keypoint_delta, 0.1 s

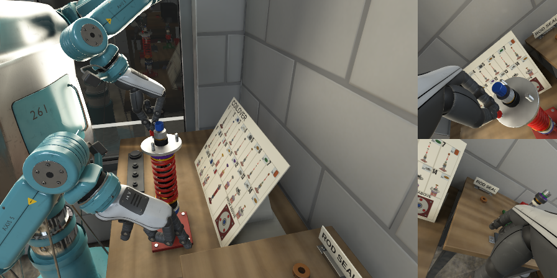R -97 408 328, 2 99 14, 99 0 -16, 72, tips 15 -12 123, 16 105 124, 6 44 74. L -133 296 560, 0 100 -1, -92 0 -38, 0, tips 13 -42 124, 22 -47 125, 6 -44 66. Base. Camera 1329, 0 51 86, 100 0 0

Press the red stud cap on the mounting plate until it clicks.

R502501500503499499495499500t500500500i500500500m500500500 L502512501498500502498500502t502493498i496504498m500499500 B500500500
